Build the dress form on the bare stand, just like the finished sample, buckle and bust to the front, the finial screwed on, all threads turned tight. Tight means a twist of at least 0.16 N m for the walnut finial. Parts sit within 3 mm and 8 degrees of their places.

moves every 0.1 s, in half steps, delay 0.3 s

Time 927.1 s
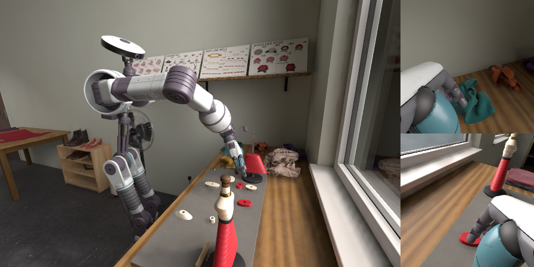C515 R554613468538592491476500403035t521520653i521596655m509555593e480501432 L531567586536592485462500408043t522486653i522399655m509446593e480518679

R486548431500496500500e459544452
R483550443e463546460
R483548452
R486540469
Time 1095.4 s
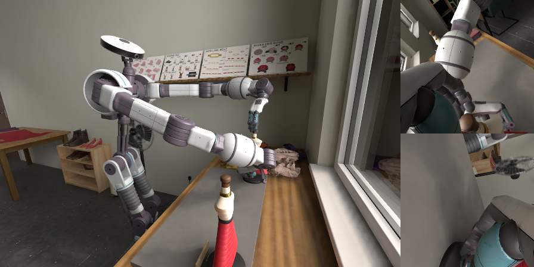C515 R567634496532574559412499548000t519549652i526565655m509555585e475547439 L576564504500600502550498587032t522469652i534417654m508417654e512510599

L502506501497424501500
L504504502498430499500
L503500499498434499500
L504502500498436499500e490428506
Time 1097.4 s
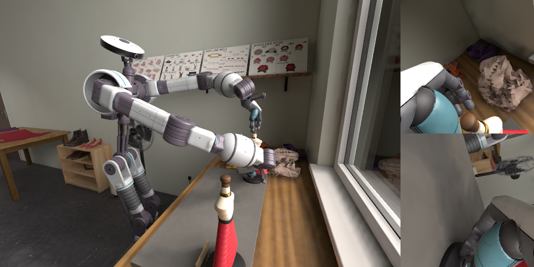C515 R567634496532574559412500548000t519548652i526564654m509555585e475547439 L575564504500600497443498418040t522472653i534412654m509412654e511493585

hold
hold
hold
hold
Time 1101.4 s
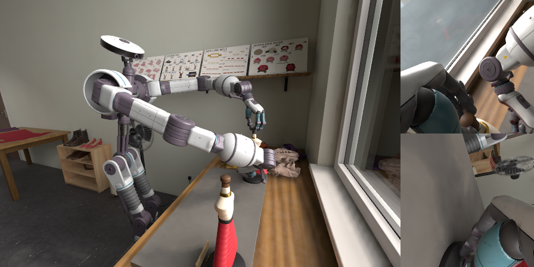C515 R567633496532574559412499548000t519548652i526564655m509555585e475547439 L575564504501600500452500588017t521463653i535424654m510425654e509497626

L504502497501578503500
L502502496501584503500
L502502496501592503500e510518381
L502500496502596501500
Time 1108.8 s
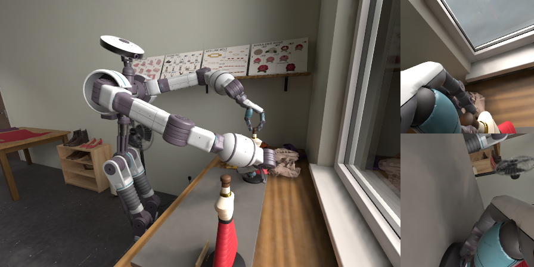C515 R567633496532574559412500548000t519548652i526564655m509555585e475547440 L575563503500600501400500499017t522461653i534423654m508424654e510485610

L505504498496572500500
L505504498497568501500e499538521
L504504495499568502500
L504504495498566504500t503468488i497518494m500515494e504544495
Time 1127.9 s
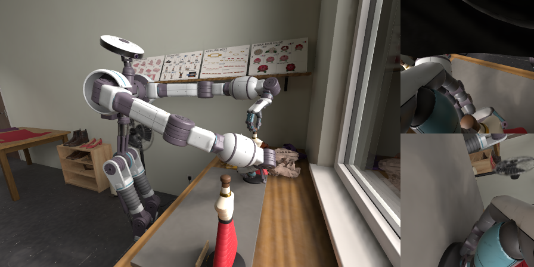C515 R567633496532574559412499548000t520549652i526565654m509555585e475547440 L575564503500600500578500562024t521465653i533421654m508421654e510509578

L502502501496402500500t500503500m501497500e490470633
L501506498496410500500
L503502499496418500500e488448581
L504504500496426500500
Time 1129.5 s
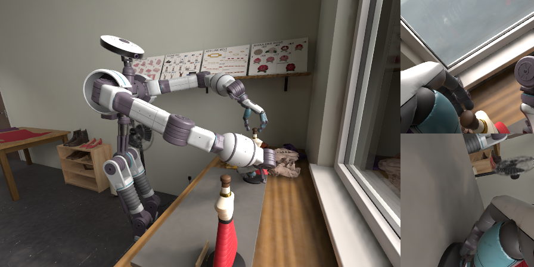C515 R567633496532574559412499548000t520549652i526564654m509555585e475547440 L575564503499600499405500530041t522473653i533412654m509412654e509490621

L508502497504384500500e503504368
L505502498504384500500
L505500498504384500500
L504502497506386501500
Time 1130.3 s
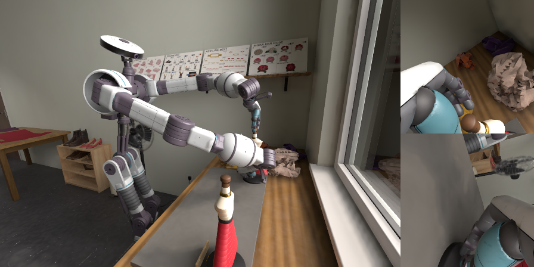C515 R567633496532574559412499548000t520549652i526565654m509555585e475547440 L576564503500600498461498408041t522473653i533412654m509412654e510495578

hold
hold
hold
Lt500499500i500502500m500502500
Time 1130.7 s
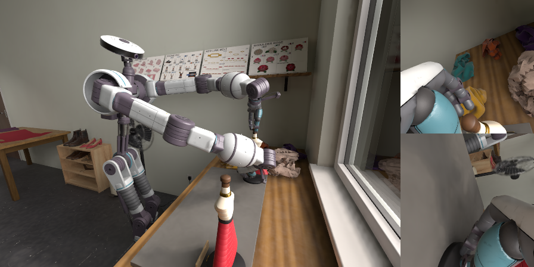C515 R567633496532574559412499548000t520549652i526565654m509555585e475547439 L575564503500600499495499400041t522473653i533412654m509412654e508499567

Lt500496500i500504500m500504500
Li500504500m500504500
Li500504500m500504500
Lt500497500i500504500m500504500
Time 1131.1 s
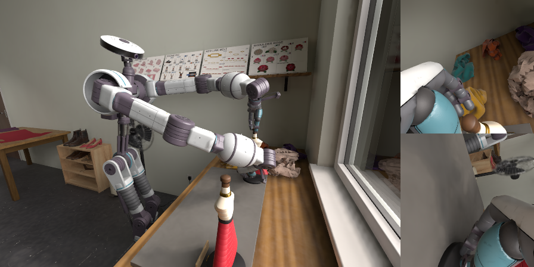C515 R567633496532574559412499548000t520549652i526565655m509555585e475547439 L575564503500600500495500400039t522472653i533413654m509413654e508499566

Li500504500m500504500
Li500504500m500505500
Lt500497500i500504500m500505500
Li500504500m500505500
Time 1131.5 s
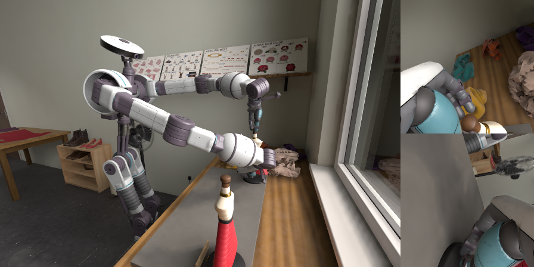C515 R567633496532574559412499548000t520549652i526565654m509555585e475547440 L575564503500600500495500400029t522468653i533418654m509419654e508499566

Lt499497500i500505500m500505500
Lt499502500i500505500m500505500
Lt500498500i500502500m500501500
Lt501484496i499507497m499506497
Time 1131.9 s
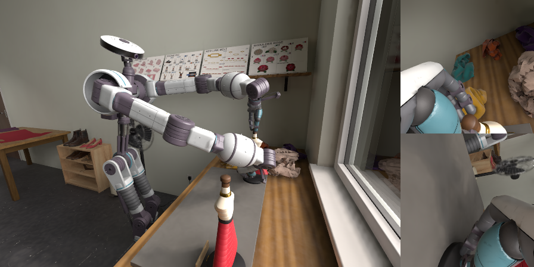C515 R567633496532574559412499548000t520549652i526565654m509555585e475547439 L575564503500600500495500400022t522466653i534423655m509425654e508499566

Lt503470491i498512495m499511494
L504504497500516500500t504466488i497515494m499514493
L505504498500556500500i497516494e510452553
L504504502500594500500t503468488i497518493m499515493e512432590
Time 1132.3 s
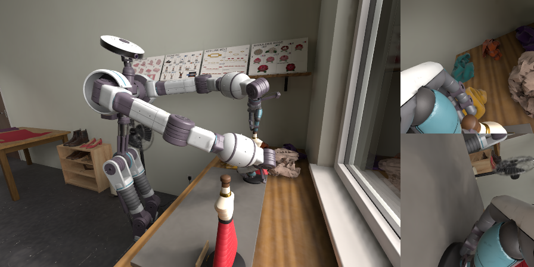C515 R567633496532574559412500548000t520549652i526565654m509555585e475547440 L575564503500600500495500400020t522466653i534425655m509427654e508499567

L504504502500612500500
L504506502499614502500
L504506502499614502500
Rt501501500 L503506499497616501500
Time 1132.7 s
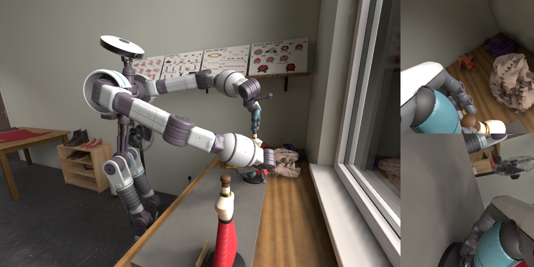C515 R567633496532574559412499548000t520549652i526564654m509555585e476547439 L575564503500600500461500408017t522463652i534424654m509427654e509491575

L503506499497616501500e499498628
L502506501496612503500
L501506498496604503500e492514600
L501506498495596502500
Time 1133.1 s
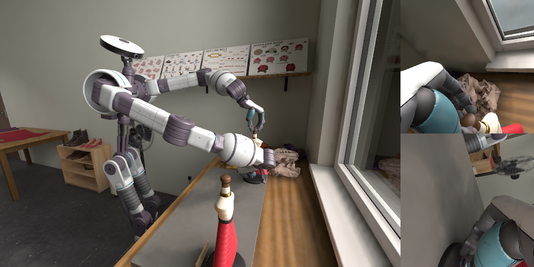C515 R567633496532574559412499548000t520548652i526564654m509555585e475547440 L576563503500600501404501474017t522463652i534424654m509427654e511486599

L501506498496586500500e492524563
Rt501502499 L500506500497576501500
L501506498497572501500
L503506499496556503500t495470489i497522493m499511495
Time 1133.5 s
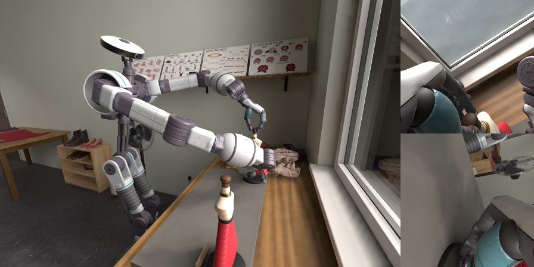C515 R567633496532574559412499548000t520548652i526565655m509555585e475547439 L576563503500600501407500536016t525462652i534423655m509429653e509488619

L504506500496530503500
Ri500499500 L502506501499512502500t491471489i496523492
hold
hold
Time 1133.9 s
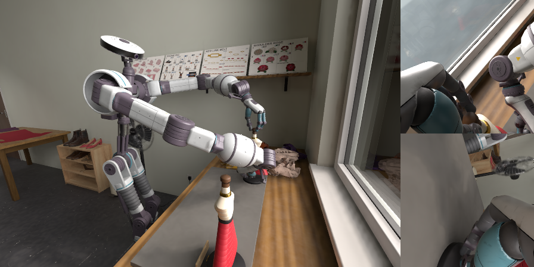C515 R567633496532574559412499548000t520549651i526565655m509555585e475547439 L576563503501600500433501575014t530461652i534422655m509431653e509494625

Rt501502500i501499500 Lt490472489
hold
L500506500501500503500t494485496i498512497m500505498
Lt501500500i500501500m500501500
L500506500501500503500t500501500i500499500m500499500e500494496
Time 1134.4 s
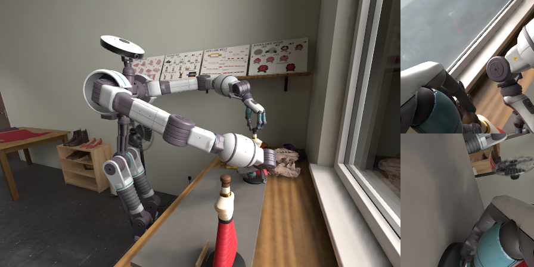C515 R567634496532574559412499548000t520548652i526565655m509555585e475547439 L576563503501600499437501578014t530460652i534421655m508430653e509495626

hold
Ri501499500 L501506498502496501500t499501500i500500499m500499500
L501508498500492500500
L501506498500478500500t499505500i499497499m500495499e501504498
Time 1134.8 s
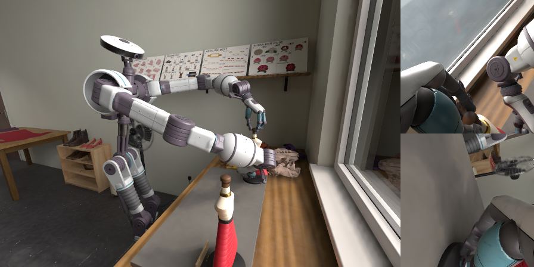C515 R567633496532574559412499548000t520549652i526565655m509555585e475547439 L576563503500600499436501577018t531462653i534419656m508429654e509494626

L501506498501454503500t496509500i499494499m501485500e504526495
L500506496501434503500t494509500i499493499m502482500e508548484
L502506496502420501500t494505501i500496500m502484501e511552468
Rt501503499 L504502495501410498500t496501501i500499500m501496501
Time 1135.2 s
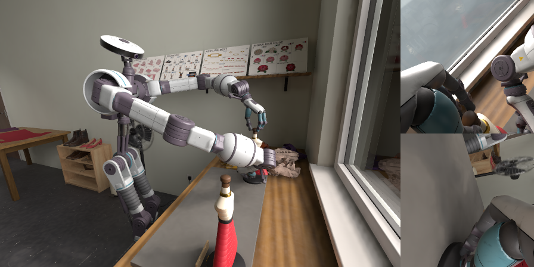C515 R567633496532574559412499548000t520548652i526564655m509555585e475547440 L576563504501600500428501569024t529465653i534416655m508425653e509494626

L506502496501432498500t497500500i500502500m500503500
L504504495503468499500m499505500
L506504501503492499500t499500500
hold
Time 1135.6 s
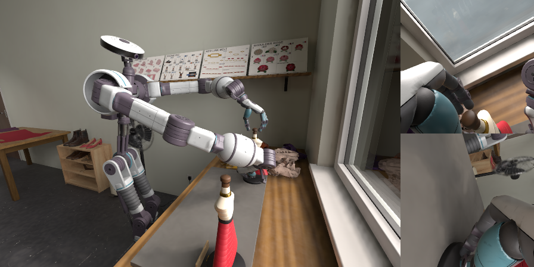C515 R567633496532574559412499548000t520548652i526564655m509555585e475547439 L575564503500600499402500521041t523472653i534411655m510409654e510502620

hold
L506504496
L506506492t500496500i500504500m500504500
Lt500495500i500505500
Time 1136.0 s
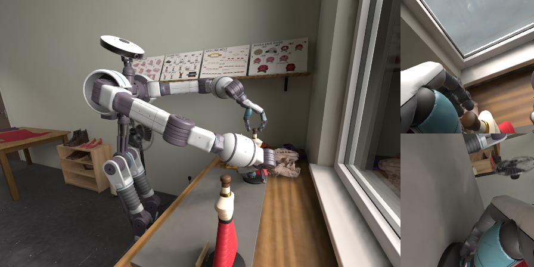C515 R567633496532574559412499548000t520548652i526564655m509555585e475547439 L575564503500600499401500514038t522472653i533413655m509413654e511502617

Lt500495500i500505500m500504500
Lt500496500i500505500m500504500
Lt500496500i500505500m500504500
Lt499496500i500505500m500504500
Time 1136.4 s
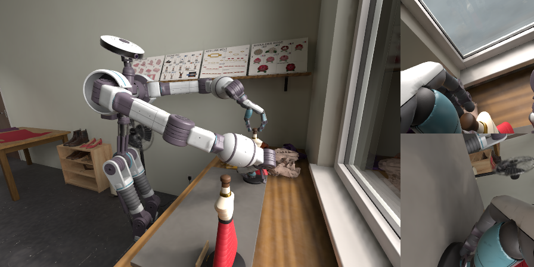C515 R567633496532574559412499548000t520548652i526564655m509555585e475547439 L576564502500600500401500514031t522468653i533417655m509416654e511502616

Lt499499500i500505500m500504500
Lt500501500i500500499m500504501
Li500499499m500501500
Lt501486496i499507498m500504498
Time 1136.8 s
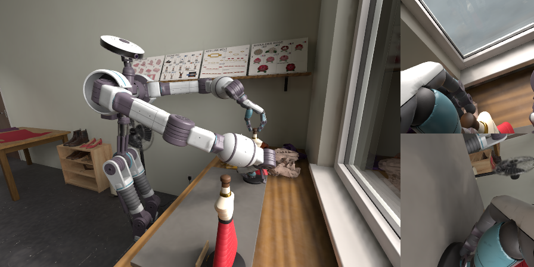C515 R567633496532574559412499548000t520548652i526564655m509555585e475547439 L576564502501600500401501514023t522464654i534421655m509421654e511502616

Lt502475492i498513497m500509495
L504504500t502477493m500508496
L504504500499506502500t502476492i498513496m499509496
Rt501502499i501500500 L504504500501536503500
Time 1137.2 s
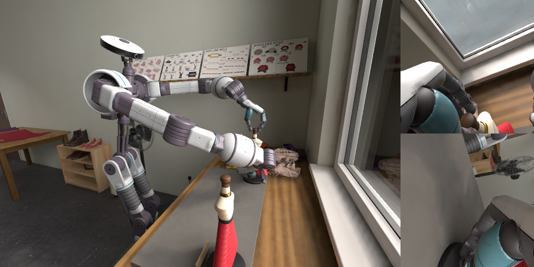C515 R567633496532574559412499548000t520548652i526564655m509555585e475547439 L576564502501600500401501514020t522463653i534423654m509423654e511502616

L504504500502570501500t502473491i498514495m500510495e492494545
L504504500500584500500t502470489i498516494m500511495e491492547
L504502500497580501500t500468488i497518494m500512495
L504502497496574503500t496468487i497520493
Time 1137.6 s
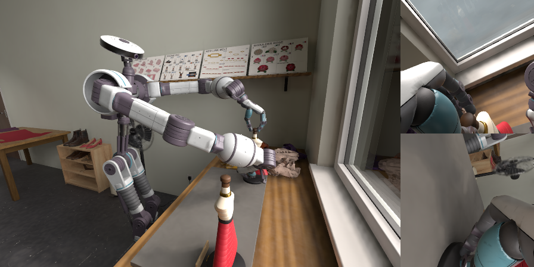C515 R567633496532574559412499548000t520548652i526564655m509555585e475547439 L576564502500600500404500529018t523462653i534423655m508425653e511502618

L504502495497552501500t494469488m500510496
L503502495497526501500t491470488m500508496
Lt488470488m501507497
hold
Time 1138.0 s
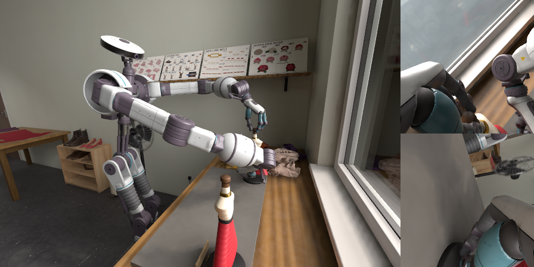C515 R567633496532574559412499548000t520548652i526564655m509555585e475547439 L576564503500600500432500574014t532459652i534421655m508428652e509503625

Lt490475490i497518494m501506497
Lt494489497i498508498m500503499
Lt500501500i499500500m499500500
L499504497502500501500i500499500m500499500
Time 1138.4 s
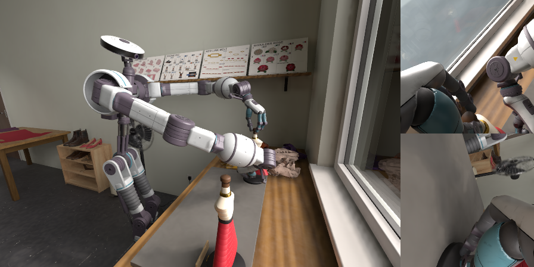C515 R567633496532574559412499548000t520548652i526564655m509555585e475547439 L576564503500600499436501577014t532459653i535421655m508429652e509505626

L499504497502498501500
Rt501503500 L500504496500496500500t499500500i500500499m500499500e501490498
L502504496499492502500t499502500i500499500m500498500e501492498
L502504496499470502500t497506500i499495499m500492500e500514496
L502506496502442501500t492511500i499492500m501486501e502544486
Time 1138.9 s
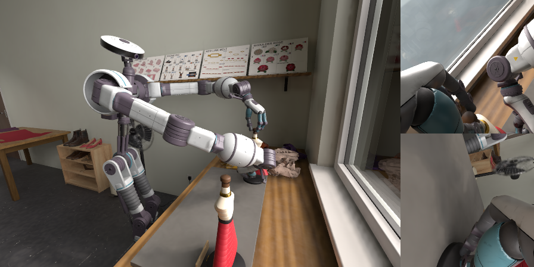C515 R567633496532574559412499548000t520548652i526564655m509555585e475547439 L576564503500600500436500577017t533461653i535419655m507427653e509505626

L502506496502422501500t491508500i499495500m502485501e505564471
L504506497502410501500m502493501
L505502498501416498500t496501501m501500501
L505498498502448496500
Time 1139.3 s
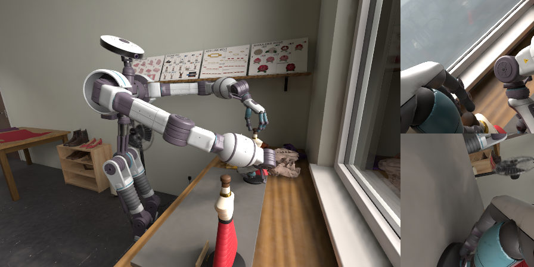C515 R567633496532574559412499548000t520549652i526564655m509555585e475547440 L576564502500600500422500562030t530467653i534414655m507419653e509507625

Lt498500500
L504504502
hold
Rt501502499
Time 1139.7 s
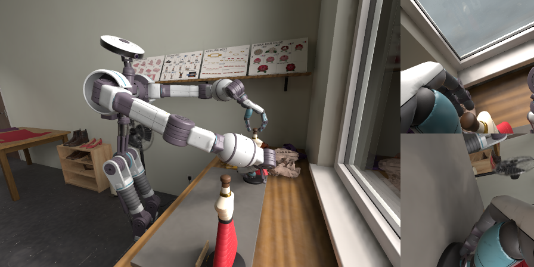C515 R567633496532574559412499548000t520549652i526565655m509555585e475547439 L576564502500600499401500515039t522472654i534412655m509413655e511513617

Lt500499500i500502500m500501500
L506504496t500496500i500506500m500505500
L507504495t500495500i500506500m500505500
Lt500496500i500506500m500505500
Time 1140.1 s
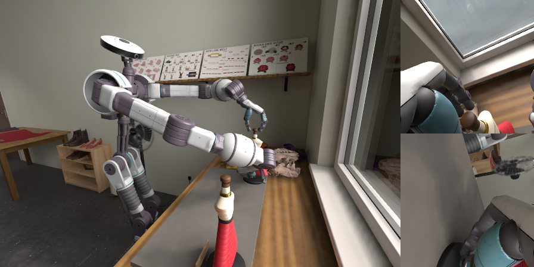C515 R567633496532574559412499548000t520549652i526564655m509555585e475547439 L576564502500600499401500514038t521471653i534412655m509413655e511512616

L505504498t500496500i500506500m500505500
Lt500496500i500506500m500505500
Lt500496500i500506500m500505500
Lt500501500i500502500m500506500
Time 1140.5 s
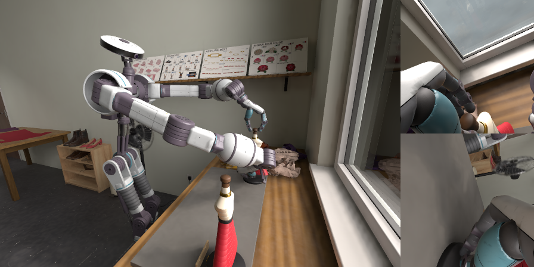C515 R567633496532574559412499548000t520548652i526564655m509555585e475547439 L576564502500600500401500514029t521467653i534418655m509418655e511512616

Lt500490498i499506498m500505498
Lt502477493i498512496m500509495
Lt503465487i497517493m499514492
Lt503470489i497515494m499512494
Lt502475491i498513495m499510495
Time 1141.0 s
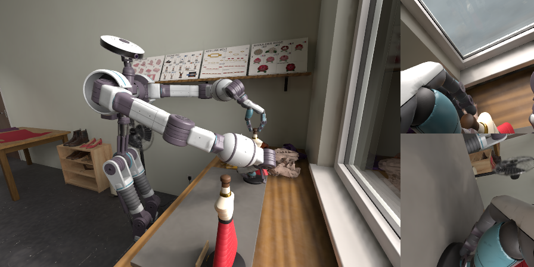C515 R567633496532574559412499548000t520548652i526564655m509555585e475547439 L576564502500600500401500514020t522464653i534424655m509424655e511512616

Lt503474491i498514495m500511495
L504504500500502500500
L504504500502532501500t503471489i497516494m499513494
L505504498501570503500t503468488i496517494m499514494e492504545
L504504500499590502500e491498551
L504502500497588501500i496518493
L504502497497578501500t495469488i497520493m500510495
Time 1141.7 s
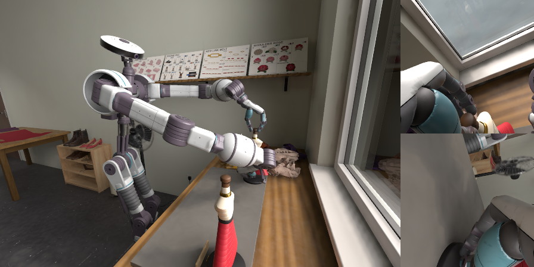C515 R567633496532574559412499548000t520548652i526564655m509555585e475547439 L576564502500600500402500521017t523462653i535425655m509425654e511513617

Ri501501500 L503502495497550501500
L500502496497522501500t488471488i498522492m500507496
hold
Lt486471488
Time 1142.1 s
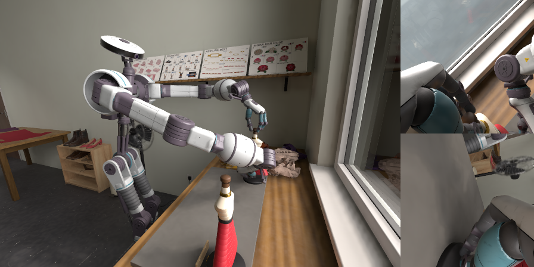C515 R567633496532574559412499548000t520548652i526564655m509555585e475547439 L576564502500600501430500571014t533460652i533422655m508429652e509514624

Lt495480493i497516494m501505497
L502502496t496493498i498506498m500502499
Lt500501500i499500500m500499500
Li499499500
L500502496t499501500m500499500
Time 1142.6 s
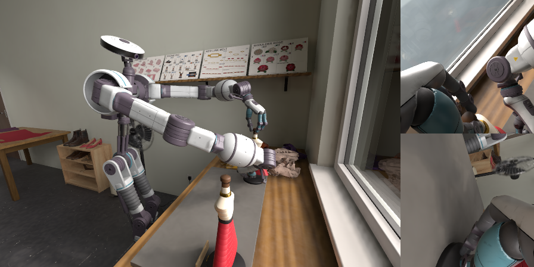C515 R567633496532574559412499548000t520549652i526565655m509555585e475547439 L577564502501600500436501577013t534459652i535422655m507429652e509515625

Li500499500m500499500
Lt499503500i500498500m500497500
Lt495508500i500493499m501490500
Ri500499500 Lt491512501i499491499m502484501
Lt491511501i499492500m502481502
